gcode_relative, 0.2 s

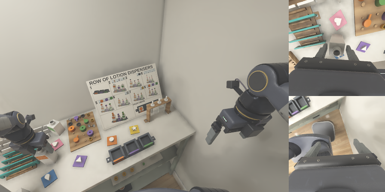R 218 -308 312, 0 0 -100, 0 -100 0, 110. L 392 396 93, 0 0 -100, -1 -100 0, 62. Base. Camera 52 -14 697, 71 -13 -69, -17 -98 0

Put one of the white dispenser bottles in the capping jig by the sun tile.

T2 G91 G1 X-0.2 Y0.6 Z0.4 A0.0 B0.0 C0.0 S42.1
